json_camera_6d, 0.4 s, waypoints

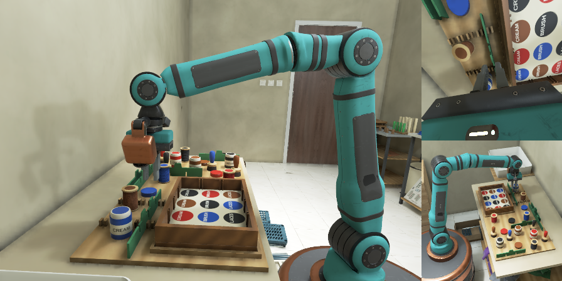R -159 92 683, -3 98 21, 100 4 -5, 17. Camera 366, 3 -98 -21
{"arm": {"position": [-0.159, 0.092, 0.683], "rotation": [0.059, -0.206, 0.977, 0.998, 0.037, -0.052], "gripper": 0.017}}

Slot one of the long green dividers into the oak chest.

{"arm": {"position": [-0.162, 0.187, 0.701], "rotation": [0.041, -0.206, 0.978, 0.999, 0.034, -0.034], "gripper": 0.017}}
